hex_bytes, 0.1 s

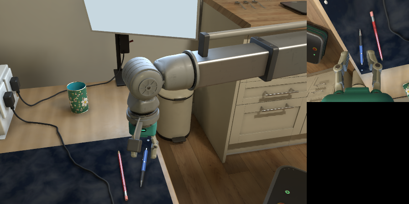R -21 463 509, 0 100 0, -100 0 10, 33. Camera 1329, 0 54 84, 100 0 0

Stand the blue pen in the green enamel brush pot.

80080188780080080088B
